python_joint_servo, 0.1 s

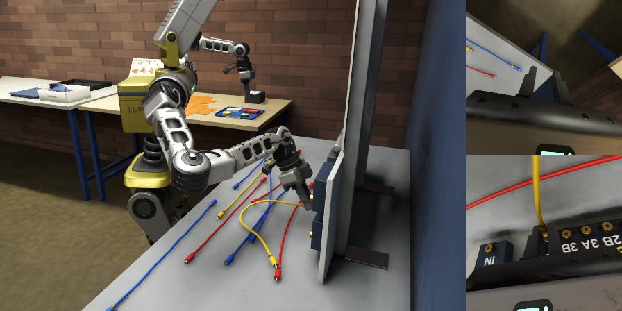R joints 42 64 -50 117 44 -84 70, 463 -332 63, 44 -20 -88, 40 92 0, 13. L joints 29 116 -28 121 109 -74 17, 312 430 204, 14 0 -99, -1 100 0, 28. Torso joints 427. Base. Camera 264 -1227 569, -1 93 -37, 100 1 -1
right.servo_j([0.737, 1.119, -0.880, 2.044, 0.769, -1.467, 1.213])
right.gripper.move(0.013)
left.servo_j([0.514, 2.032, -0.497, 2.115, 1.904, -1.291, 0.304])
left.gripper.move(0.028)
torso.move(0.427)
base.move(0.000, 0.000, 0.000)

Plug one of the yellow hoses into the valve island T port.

right.servo_j([0.745, 1.108, -0.878, 2.014, 0.771, -1.459, 1.192])
right.gripper.move(0.000)
left.servo_j([0.513, 2.030, -0.495, 2.114, 1.904, -1.292, 0.305])
